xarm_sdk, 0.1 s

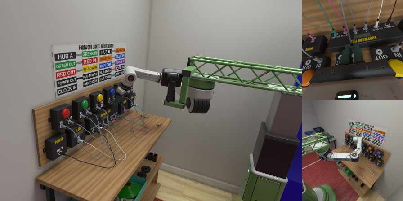R 890 -65 258, 42 1 -91, -1 100 0, 14. Base. Camera 210 1095 753, 32 -89 -33, -92 -37 9
arm.set_servo_cartesian([890.4, -65.0, 257.9, 179.8, 24.9, -179.6])
arm.set_gripper_position(123)
base.move(0.0, 0.0, 0.0)

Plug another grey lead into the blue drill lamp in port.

arm.set_servo_cartesian([892.8, -65.7, 257.5, 179.9, 24.9, -179.6])
arm.set_gripper_position(0)
base.move(0.1, 0.0, 0.0)
